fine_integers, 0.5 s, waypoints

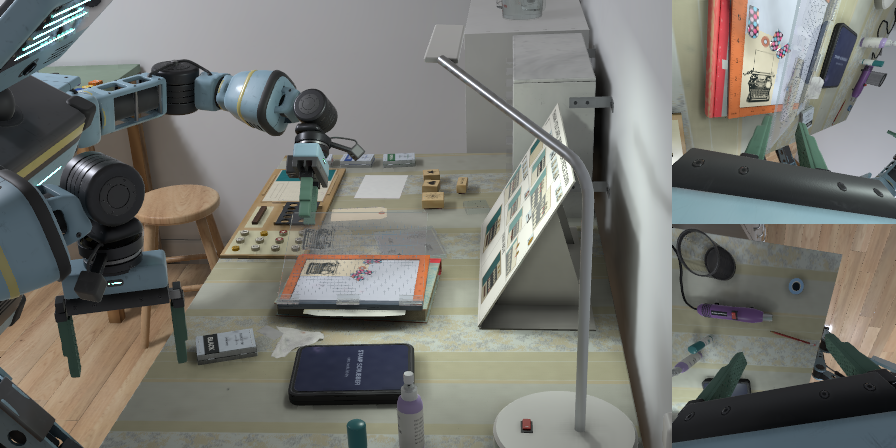R 437 -337 253, -2 -2 -100, -94 -35 2, 110. L 498 354 136, -1 -67 -74, 1 -74 67, 34. Base. Camera 875 -1213 808, -19 90 -40, 98 17 -7
43743,-33657,25280,25562,-17770,-17,10979,49769,35413,13623,24101,52,-120,3384,0,0,0

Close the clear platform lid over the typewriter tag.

43771,-33682,25361,25567,-17777,-15,11000,49786,35943,12545,24115,69,-101,3371,10,-3,0
